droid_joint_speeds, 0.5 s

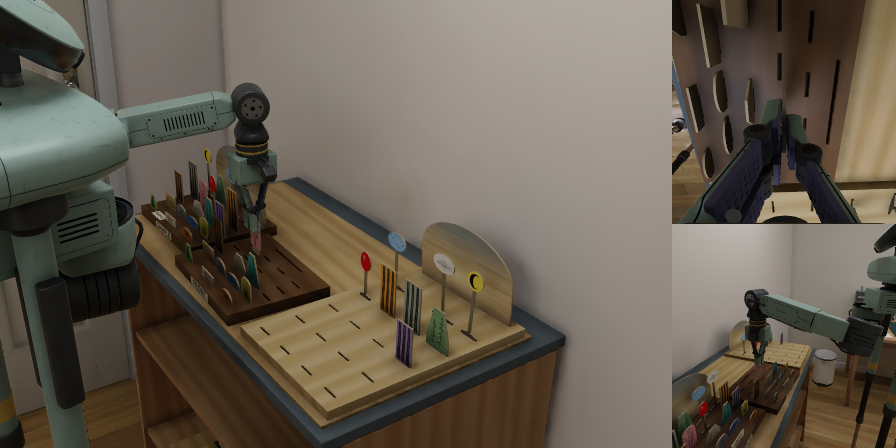R joints -77 101 78 104 75 98 73, 664 190 129, 0 -1 -100, 98 -21 0, 3. Torso joints 618. Base. Camera -196 -957 784, 62 66 -42, 73 -68 1

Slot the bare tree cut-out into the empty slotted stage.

[-0.07, -0.02, 0.10, -0.06, 0.05, -0.07, 0.16, 1.00, 0.000, 0.000, 0.000, 0.000]
